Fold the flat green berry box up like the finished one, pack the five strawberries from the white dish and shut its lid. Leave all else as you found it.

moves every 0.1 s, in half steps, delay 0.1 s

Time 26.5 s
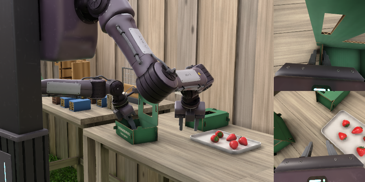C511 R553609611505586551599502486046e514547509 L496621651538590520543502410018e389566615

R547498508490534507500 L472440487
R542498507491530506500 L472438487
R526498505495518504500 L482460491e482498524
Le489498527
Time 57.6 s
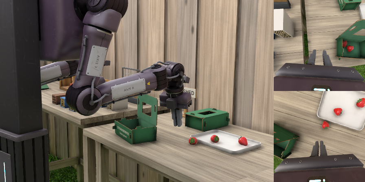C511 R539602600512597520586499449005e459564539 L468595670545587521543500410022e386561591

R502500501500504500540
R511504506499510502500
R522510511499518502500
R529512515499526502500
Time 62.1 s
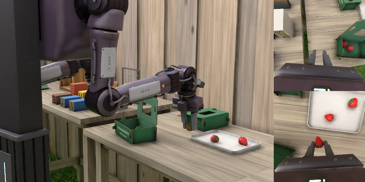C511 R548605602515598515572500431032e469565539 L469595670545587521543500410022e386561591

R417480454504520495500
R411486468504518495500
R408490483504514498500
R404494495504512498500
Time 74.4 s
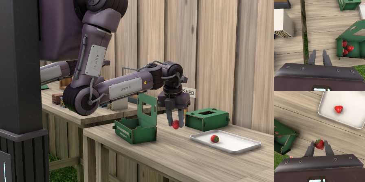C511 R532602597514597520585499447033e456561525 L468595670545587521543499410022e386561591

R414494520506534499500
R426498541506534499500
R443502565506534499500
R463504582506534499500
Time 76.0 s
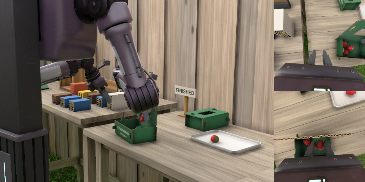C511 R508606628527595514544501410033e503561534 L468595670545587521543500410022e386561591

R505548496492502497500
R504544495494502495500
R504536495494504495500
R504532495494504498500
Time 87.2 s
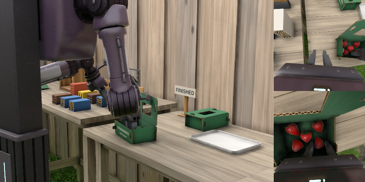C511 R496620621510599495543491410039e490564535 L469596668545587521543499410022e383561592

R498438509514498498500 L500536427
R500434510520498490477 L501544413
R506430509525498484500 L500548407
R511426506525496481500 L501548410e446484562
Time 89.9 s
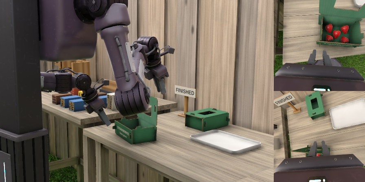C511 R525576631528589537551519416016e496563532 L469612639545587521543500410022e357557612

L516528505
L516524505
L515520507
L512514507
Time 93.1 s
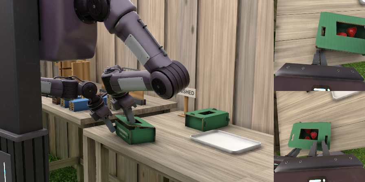C511 R494604615529588537551519416016e523546521 L475620641545586522543500410002e363560611

R492518497
R496510499
hold
R497502498
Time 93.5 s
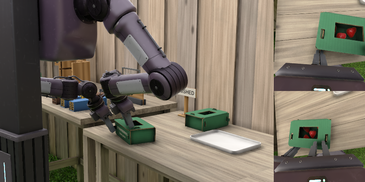C511 R493607615528589537551519416016e522547521 L475620641545587522543500410002e363560611

R497502498
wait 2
Re502496497
R497498498 L498498499500500500520
R498482493
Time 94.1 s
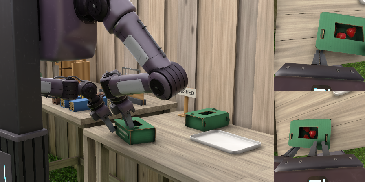C511 R493607615528589537551519416016e523546521 L475620641545587522543500410002e363560611

R500462487
R513446477
R528442466
R535450464
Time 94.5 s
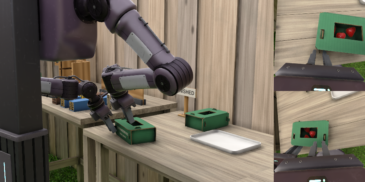C511 R496598611528589537551519416016e526541515 L475620641545587522543500410022e363560611

R537460465
R534470468 L491490498
R529476475 L478470493
R523484480 L470450500499500502500
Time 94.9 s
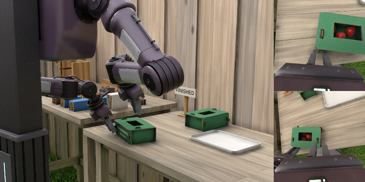C511 R504589603527589537551519416016e511542499 L473617640545587522543500410022e360559612

L471434521497500508500
R504498498 L480426545494500511500
L490426560493500512500
L491436558495500514500
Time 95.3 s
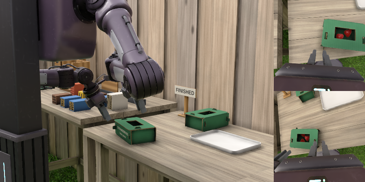C511 R506588602528589537551519416016e505542496 L469604647540590519543499410022e363559607

L492452544497498510500
L492470527498498506500
L494486511
hold
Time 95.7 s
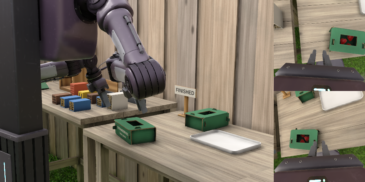C511 R506589602528589537551519416016e506542496 L467595656534593517544500410022e371562603

L497498500500500500500
hold
hold
L498500499
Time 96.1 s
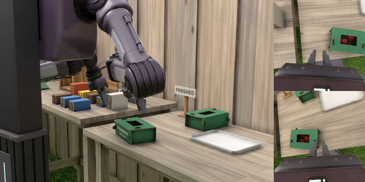C511 R506588602528589537551519416016e506542496 L467595656534593516544500410022e371562603

hold
hold
hold
hold
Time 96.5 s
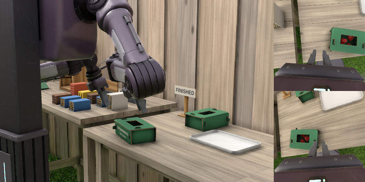C511 R506588602528589537551519416016e506542496 L467595656534593517544500410022e371562603

hold
hold
hold
hold
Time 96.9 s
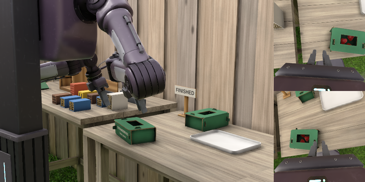C511 R506588602528589537551519416016e506542496 L467595656534593517544500410022e371562603

done
